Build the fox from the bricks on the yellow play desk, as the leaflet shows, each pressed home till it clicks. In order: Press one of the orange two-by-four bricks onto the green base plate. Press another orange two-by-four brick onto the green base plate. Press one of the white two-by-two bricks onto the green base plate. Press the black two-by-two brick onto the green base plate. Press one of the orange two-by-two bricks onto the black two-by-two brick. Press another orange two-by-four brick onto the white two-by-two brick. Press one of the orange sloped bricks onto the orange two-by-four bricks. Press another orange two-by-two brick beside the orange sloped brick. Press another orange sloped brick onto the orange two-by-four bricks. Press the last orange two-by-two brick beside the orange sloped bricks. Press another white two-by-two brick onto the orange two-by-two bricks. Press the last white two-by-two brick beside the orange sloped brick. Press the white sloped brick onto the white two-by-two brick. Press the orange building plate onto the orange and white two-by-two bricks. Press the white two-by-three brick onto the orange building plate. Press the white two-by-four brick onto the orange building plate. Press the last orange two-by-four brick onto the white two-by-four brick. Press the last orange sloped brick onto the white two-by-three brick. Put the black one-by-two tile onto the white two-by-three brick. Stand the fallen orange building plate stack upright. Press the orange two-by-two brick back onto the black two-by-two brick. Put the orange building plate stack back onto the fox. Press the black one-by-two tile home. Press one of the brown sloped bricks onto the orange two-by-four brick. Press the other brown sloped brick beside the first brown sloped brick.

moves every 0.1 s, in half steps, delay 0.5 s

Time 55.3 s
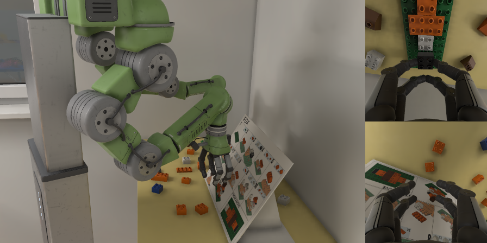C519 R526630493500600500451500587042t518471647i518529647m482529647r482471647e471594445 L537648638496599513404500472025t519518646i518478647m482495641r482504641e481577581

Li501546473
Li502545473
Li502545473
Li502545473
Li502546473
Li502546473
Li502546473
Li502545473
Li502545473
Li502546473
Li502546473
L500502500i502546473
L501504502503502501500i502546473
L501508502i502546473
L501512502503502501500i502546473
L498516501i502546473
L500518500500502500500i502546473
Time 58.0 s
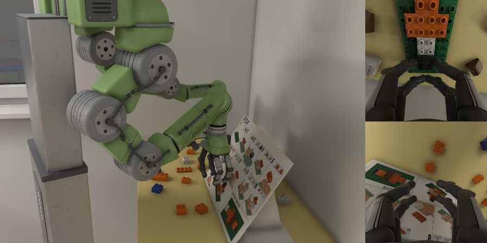C519 R526630493500600500451500587042t518471647i518529647m482529647r482471647e471594445 L538654638496599514403500474025t519519646i518478647m482495641r482504641e482579581

L498520501i503545473
L498518501i503545473
Li503545473
Li503545474
Li503545474
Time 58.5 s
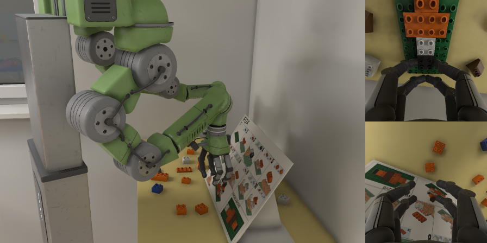C519 R526630493500600500451500587042t518471647i518529647m482529647r482471647e471594445 L538654638497599514403501474024t518519646i518478646m482495641r482504641e482578581

Li503545473
Li503545473
Li503545473
Lt500476489i502536482m500521487r500479487
R494508500500502500500 Lt500491497i501513496m500508496r500492496
R485514501501506497500 L500512500t500501500i500500501m500500501r500501500
R466528498503516495500 L497508499t500501500i500499500m500499500
R444544495503528491500 L497506499t500501500i500498500m500499500r500501500
R425558491505538488500 L498502501t500502500i500498500m500498500r500501500
R417564491504540486500 L497500499t500505500i500495500m500492501r500508501
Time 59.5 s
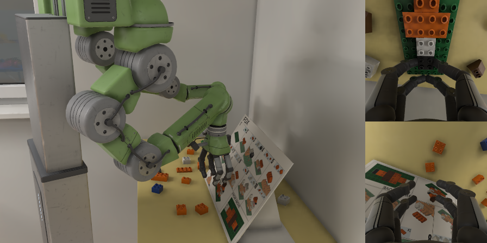C519 R526630493500600500451500587042t518471647i518529647m482529647r482471647e471594445 L538655638497599514403501474025t519519646i518478646m482494642r482504641e483578582

R430562491503534489500 Lt500510500i500490500m500484503r500517503
R449554491502526493500 L502498499t500506500i500492500m500483503r500518503
R471538495501516497500 L503496501i500497500m500487503r500514503
R489522497 L500492500t500499500i500502500
Re499496503 L496480493i500504500m500496501r500504501e491508492
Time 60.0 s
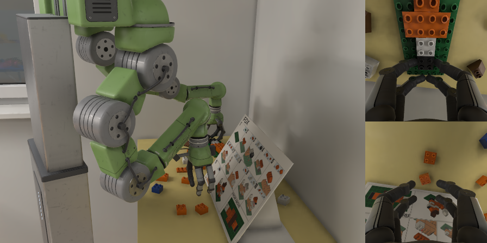C519 R513640492509600502473501596042t518471647i518529647m482529647r482471647e464603434 L538655639497599514403500474031t519522647i518475647m482491643r482508642e482579581

L488470483i500503500e482516483
R497504497 L468470460497500499500e464532467
Re501500502 L452476438496500499500
L440486419494500500500
L432494408494500500500
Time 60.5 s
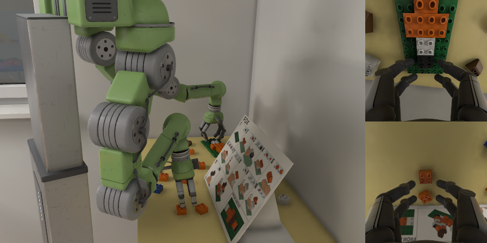C519 R504650491514599501489500599042t518471647i518529647m482529647r482471647e464608422 L538653638497599514403500474044t519529647i518469647m482473647r482527646e482579581

L429498403494500500500
L426500402492498501500
L427498404492498501500
L429498403492500501500
L429500403
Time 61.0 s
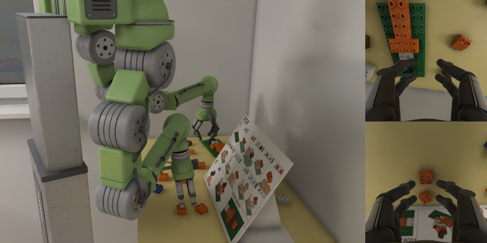C519 R504650491514599501489500599042t518471647i518529647m482529647r482471647e464608422 L527646623498599512403501474042t519529647i518471647m482472647r482528646e470590569

L428500401492500502500
L428500401492500501500
L430500407492500501500
L438502419492500501500
L451502434
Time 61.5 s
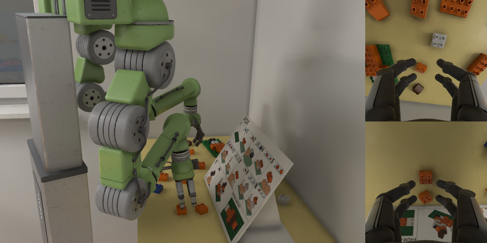C519 R504650491514599501489500599042t518471647i518529647m482529647r482471647e464608422 L507645596499600507403501474042t519529647i518471647m482471647r482528646e448598550

L469504457
L485506480496500501500
L495506491
hold
hold
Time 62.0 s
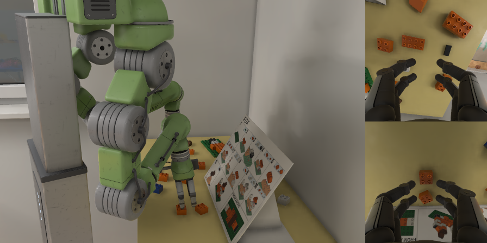C519 R504650491514599501489500599042t518471647i518529647m482529647r482471647e464608422 L489643572500600502403501474042t519529647i518471647m482471647r482528646e425596534

L498504501
hold
hold
L500504500
L500506500
